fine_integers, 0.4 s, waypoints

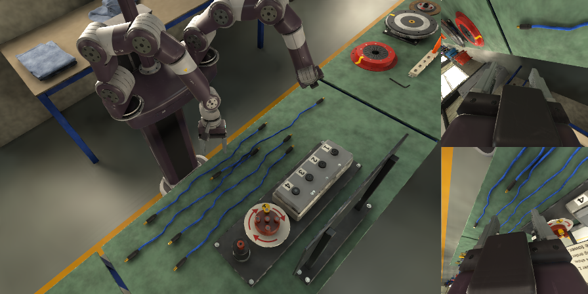R 348 -36 189, 15 -19 -97, 69 72 -3, 70. L 394 518 186, -19 65 -73, -50 -71 -50, 70. Base. Camera 875 -389 1066, -48 35 -81, 68 72 -9
34767,-3563,18865,10894,27164,-1722,7000,39433,51808,18619,-23831,5619,4801,7000,0,0,0

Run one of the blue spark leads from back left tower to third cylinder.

34851,-3400,15230,15560,23389,-4624,7000,40614,55213,14944,-20231,11848,6531,7000,15,1,6
